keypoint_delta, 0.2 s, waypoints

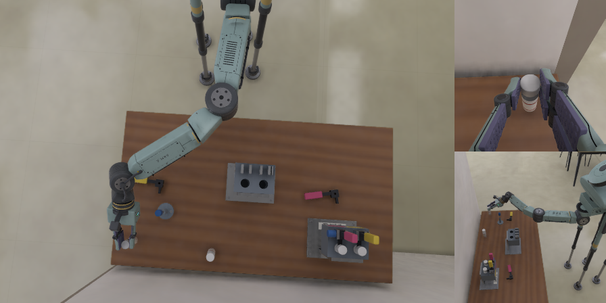R -324 1034 -171, -10 56 -82, -99 0 12, 26. Base. Camera 1146, 0 99 12, 100 0 0

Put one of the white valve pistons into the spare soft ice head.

R530476516484501504535501496
